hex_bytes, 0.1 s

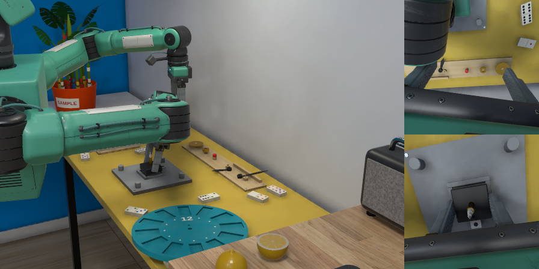R -164 656 1563, -22 97 -9, -47 -3 88, 55. L -79 471 1665, 0 100 0, -24 0 97, 110. Base. Camera 1461, 0 33 94, 100 0 0

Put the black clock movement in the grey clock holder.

7FC80281A7E67DA7F79E3800800800800800800000800800800
